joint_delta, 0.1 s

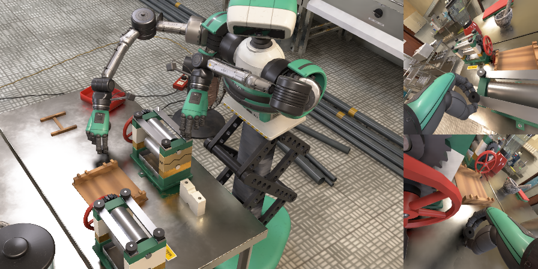R joints 101 53 -111 90 106 -37 -23, 569 -180 16, 0 0 -100, 63 78 0, 21, tips 15 29 124, 24 65 125, 6 65 125, -10 43 56, -22 42 51. L joints 131 32 -103 125 87 -102 126, 403 86 203, 0 1 -100, -77 -64 0, 20, tips 14 -30 124, 23 -66 126, 6 -62 124, -10 -42 56, -22 -42 51. Torso joints 239. Base. Camera 1174 1072 1183, -50 -60 -62, -80 60 7

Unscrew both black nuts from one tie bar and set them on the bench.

R499500500499501500499485t501515496i498491497m500494498r500500500l500500500 L501506504500503501493485t506479493i498515496m500505498r500500500l501501501 B500500500
